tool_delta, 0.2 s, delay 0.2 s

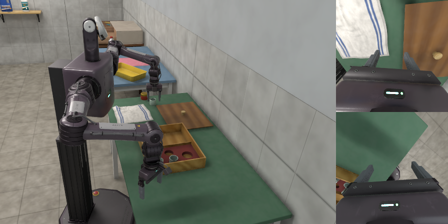R -34 867 902, 0 100 0, -58 0 -82, 110. L -62 900 1833, 1 100 -6, 99 0 15, 69. Base. Camera 1027, 2 48 88, 100 -5 0

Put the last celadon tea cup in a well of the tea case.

R500500500500500500500 L615505498499505487503 B500500500
